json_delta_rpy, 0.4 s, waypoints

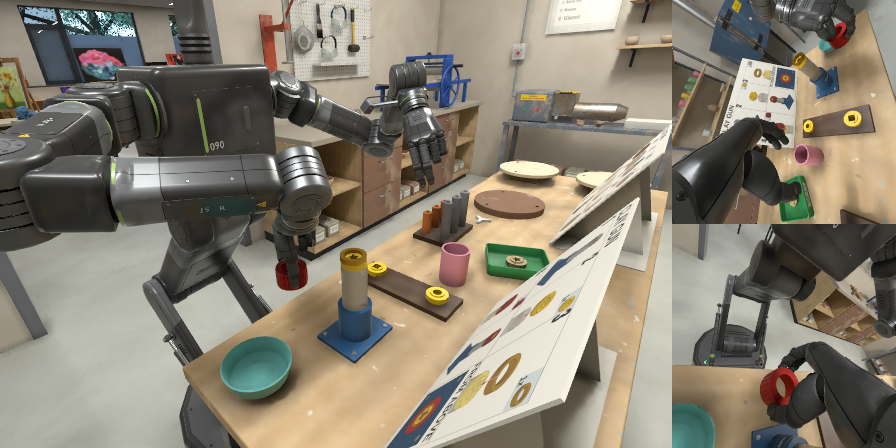R 355 -120 918, 0 0 -100, -81 59 0, 48, tips 15 13 124, 24 77 125, 6 77 125, -10 41 57, -21 41 52. L 455 212 1023, 26 14 -96, -48 88 0, 58, tips 15 -10 124, 24 -83 125, 6 -83 125, -10 -40 66, -22 -39 60. Base. Camera 739 -473 1247, -56 71 -42, 80 60 -4

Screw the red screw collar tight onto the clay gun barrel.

{"right": {"position": {"x": 20.3, "y": 7.5, "z": 80.3}, "rotation": {"roll": -0.4, "pitch": 0.2, "yaw": 15.3}, "grip": 0.34, "thumb": {"thumb_x": 0.1, "thumb_y": 12.3, "thumb_z": -1.1}, "index": {"index_x": -0.5, "index_y": -5.0, "index_z": -0.2}, "middle": {"middle_x": -0.1, "middle_y": -7.5, "middle_z": -1.5}, "ring": {"ring_x": -0.4, "ring_y": 1.9, "ring_z": -1.5}, "little": {"little_x": 0.3, "little_y": 0.1, "little_z": -0.1}}, "left": {"position": {"x": -0.1, "y": 0.0, "z": -0.1}, "grip": 0.60, "thumb": {"thumb_x": 0.1, "thumb_y": -0.1, "thumb_z": 0.0}, "index": {"index_x": -0.1, "index_y": 0.6, "index_z": 0.0}, "middle": {"middle_x": 0.0, "middle_y": 0.4, "middle_z": 0.0}, "ring": {"ring_x": 0.0, "ring_y": -0.2, "ring_z": -0.4}, "little": {"little_x": 0.5, "little_y": -0.1, "little_z": -0.6}}, "base": {"forward": -0.1, "left": 0.0, "turn_left": 0.0}}
